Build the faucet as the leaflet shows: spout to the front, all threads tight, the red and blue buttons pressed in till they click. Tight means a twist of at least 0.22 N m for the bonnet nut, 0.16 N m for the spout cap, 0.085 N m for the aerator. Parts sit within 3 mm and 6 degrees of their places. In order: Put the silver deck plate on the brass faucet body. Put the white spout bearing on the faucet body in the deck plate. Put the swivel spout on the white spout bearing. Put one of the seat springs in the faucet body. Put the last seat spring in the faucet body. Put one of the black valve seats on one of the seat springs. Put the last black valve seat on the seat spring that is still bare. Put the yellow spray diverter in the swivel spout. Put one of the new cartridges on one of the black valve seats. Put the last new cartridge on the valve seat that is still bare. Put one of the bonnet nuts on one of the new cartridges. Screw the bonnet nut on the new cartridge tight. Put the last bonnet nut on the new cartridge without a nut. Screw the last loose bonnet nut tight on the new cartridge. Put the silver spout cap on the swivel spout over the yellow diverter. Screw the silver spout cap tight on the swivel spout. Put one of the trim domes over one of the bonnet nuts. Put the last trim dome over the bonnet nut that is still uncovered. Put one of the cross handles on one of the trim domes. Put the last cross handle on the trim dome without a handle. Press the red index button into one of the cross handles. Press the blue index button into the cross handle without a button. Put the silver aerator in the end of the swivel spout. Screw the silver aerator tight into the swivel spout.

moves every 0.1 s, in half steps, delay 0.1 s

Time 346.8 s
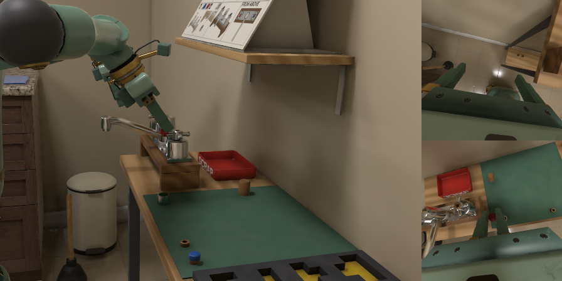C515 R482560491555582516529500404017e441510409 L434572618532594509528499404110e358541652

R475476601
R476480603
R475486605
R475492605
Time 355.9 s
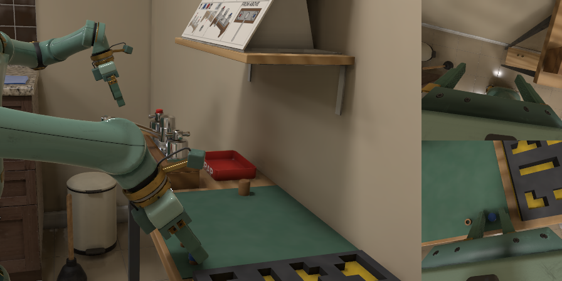C515 R500595420555582516529499404031e405532384 L434572617533594509528499404110e358541652

hold
hold
hold
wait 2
R500484500
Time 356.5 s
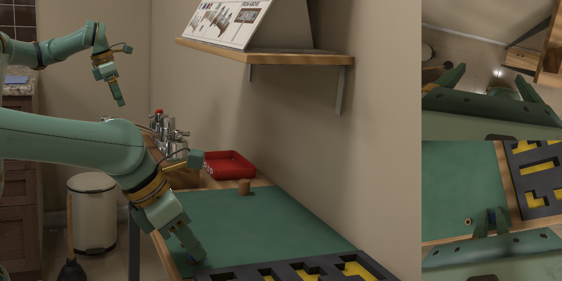C515 R500595420555582517529500404017e405532384 L434572618533594509528499404110e358541652

R499470502
R496466514
R492468529498500501500
R488472558
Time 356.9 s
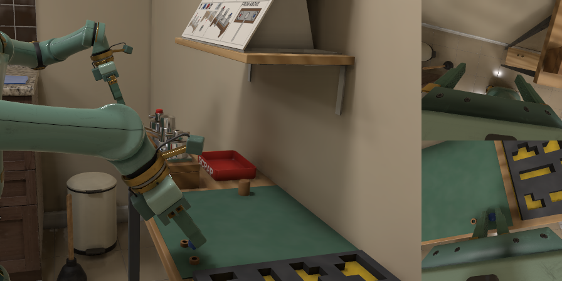C515 R499589422555582517529500404017e404532384 L434572617533594509528499404110e358541652

R483474584
R480474595
R477472600
R477468600
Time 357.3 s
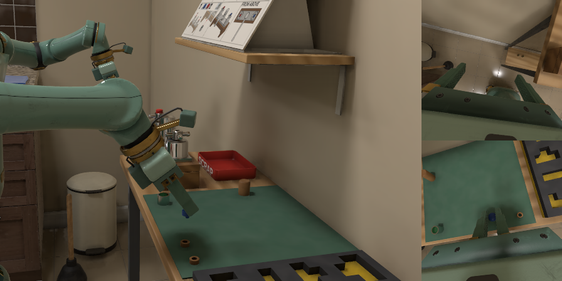C515 R496584441555582516529499404017e409531385 L434572618532594509528499404110e358541652

R479466598e559476524
R479464598e565464531
R479460598e571460542
R478458596500500500500e570460548
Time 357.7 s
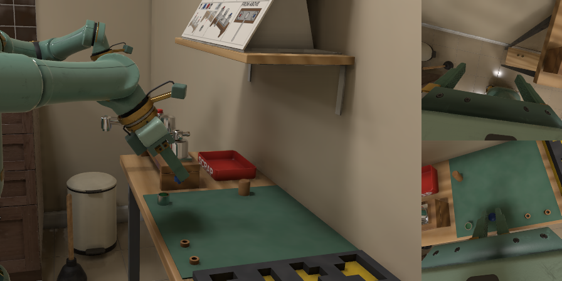C515 R491576463555582516529499404017e422525391 L434572617532594509528499404110e358541652

R480458595
R480458597
R478460596
R479464598
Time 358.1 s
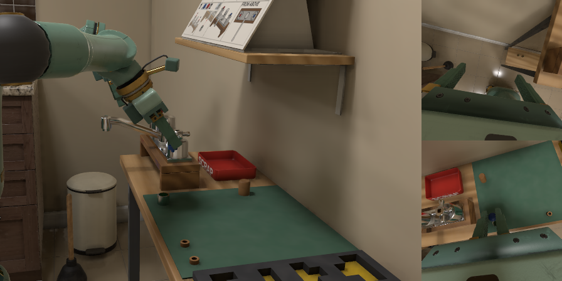C515 R487567484555582516529499404017e438516404 L434572618533594509528499404110e358541652

R480470597e554456586
R481482591e546462587
R484492580
R487502556
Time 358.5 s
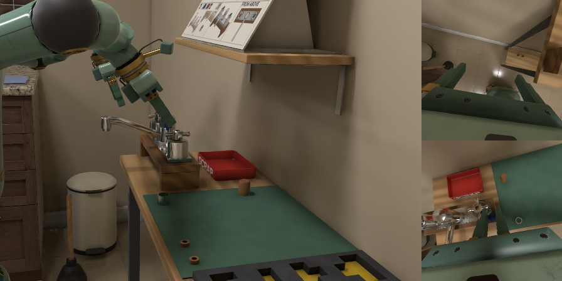C515 R482561505555582516529499404017e450507423 L434572618532594509528499404110e358541652

R493506533
R497504518
R498502507
hold
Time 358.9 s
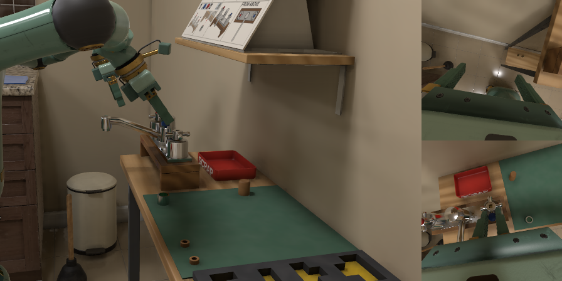C515 R481562512555582516529499404017e454506432 L434572618532594509528499404110e358541652

R498498501
hold
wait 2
R513500502
R525500507
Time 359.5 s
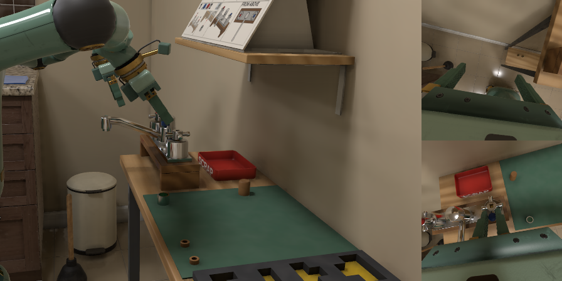C515 R481562512555582516529499404017e454506432 L434572618533594509528499404110e358541652

R530500510502500501500
R528500509
R516500504
hold
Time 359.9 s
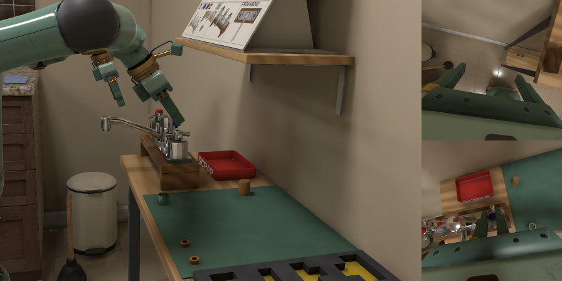C515 R488563514554582517529501404017e455507434 L434572618532594509528499404110e358541652

hold
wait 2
R500502500
R500506500
R500510500
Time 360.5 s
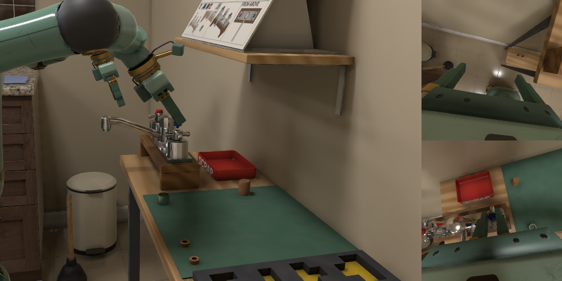C515 R488563514555582517529501404017e455507434 L434572618533594509528499404110e358541652

R500510500
R498508501
R498508499
R500498500
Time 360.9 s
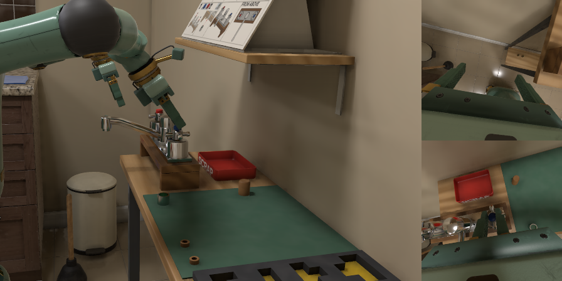C515 R488565514555582517529500404017e455508434 L434572617533594509528499404110e358541652

hold
hold
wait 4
R501502502
R499506502
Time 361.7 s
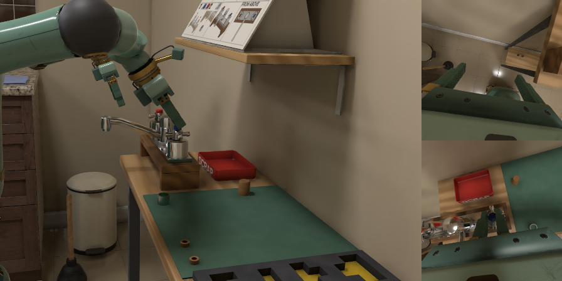C515 R488565514555582517529500404017e455509434 L434572617533594509528499404110e358541652

R501508502
R500510500
hold
hold
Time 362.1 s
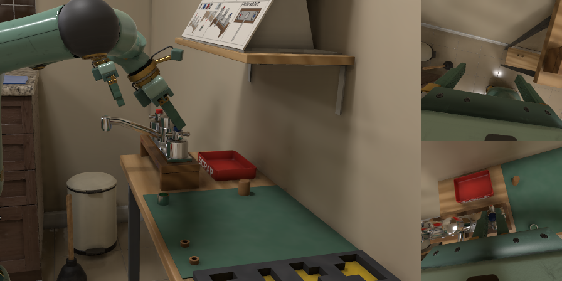C515 R488565514555582517529500404017e455509434 L434572617533594509528499404110e358541652

R501510502
hold
R500500500500500500500
hold
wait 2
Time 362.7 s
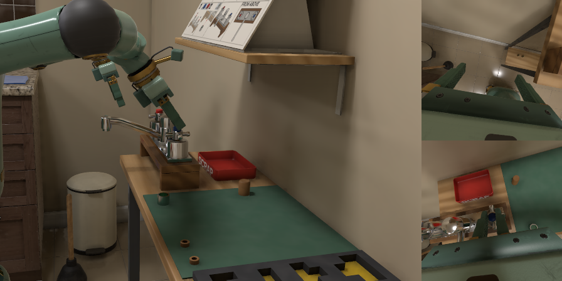C515 R488565514555582517529500404017e455509434 L434572618532594509528499404110e358541652

R501500502500500500514
R501500502500500500512
R500500500
hold
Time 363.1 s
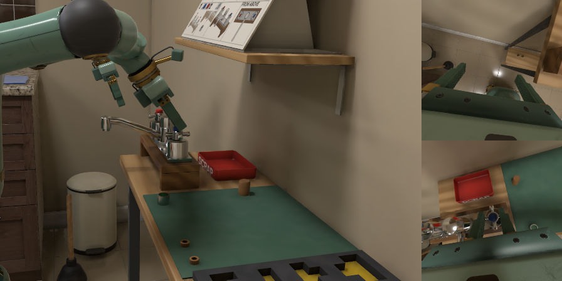C515 R488566514555582517529500404030e455509434 L434572618533594509528499404110e358541652

R498496499
R498488501
R499480496500498500500
R496476485500494500500
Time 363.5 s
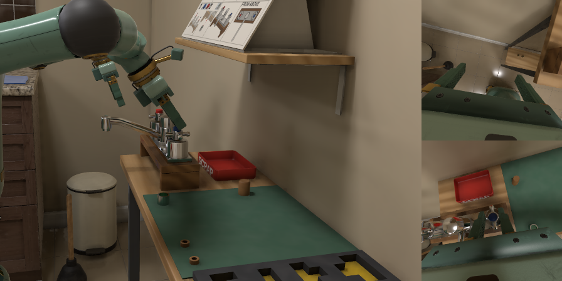C515 R488564514555582517529500404029e455508434 L434572618532594509528499404110e358541652

R494478471500490500500
R492492452499486498500
R490514436501478498500
R489538426503470497500
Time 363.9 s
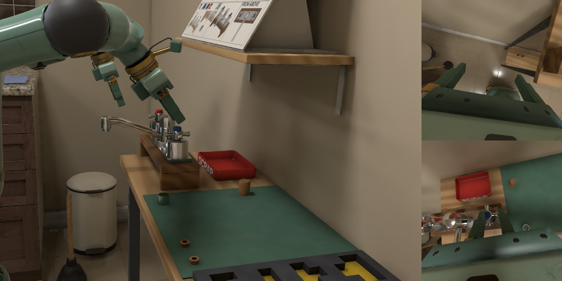C515 R487561508554581521536500407029e451508425 L434572618533594509528499404110e358541652

R487556420503464495510
R484568425503462495500
R483574434503462495500
R484574444503468497500
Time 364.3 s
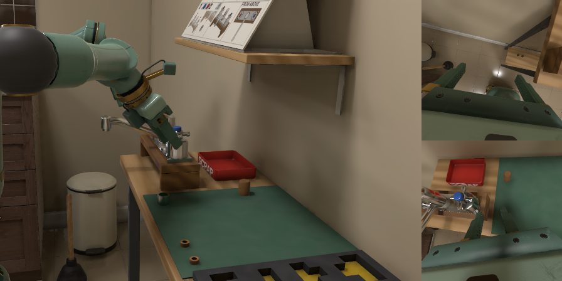C515 R484572491549579536559500419039e437521403 L434572617533594509528499404110e358541652

R484568453503474497500
R488550466501484498500
R492532479500492500500
R495516491500496500500
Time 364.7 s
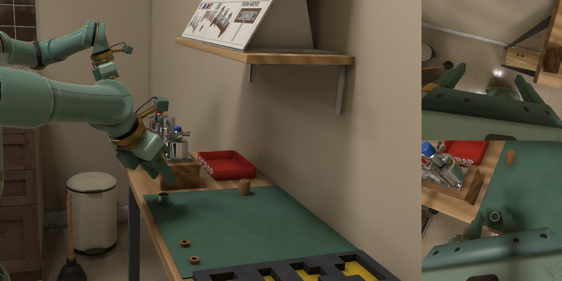C515 R481587481543577547574500433039e425528393 L434572617533594509528499404110e358541652

R497506497500498500500
R498502499
hold
hold
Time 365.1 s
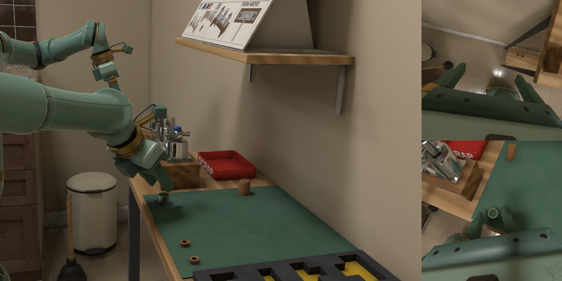C515 R480589480542577548575500434039e424529392 L434572618533594509528499404110e358541652

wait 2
R500506500
R502516501502500499500
R502526501
R500528500
